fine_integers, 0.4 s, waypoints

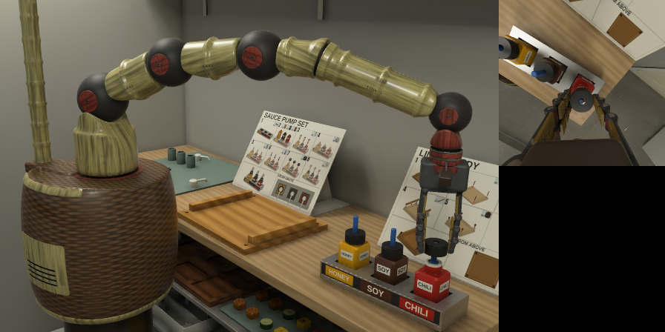R 215 -815 171, 0 1 -100, 36 -93 -1, 46. Base. Camera -937 -1148 664, 78 56 -28, 58 -82 0
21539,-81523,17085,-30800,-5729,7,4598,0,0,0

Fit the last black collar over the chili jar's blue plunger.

21542,-81619,16747,-30615,-6653,-2,3857,0,6,0
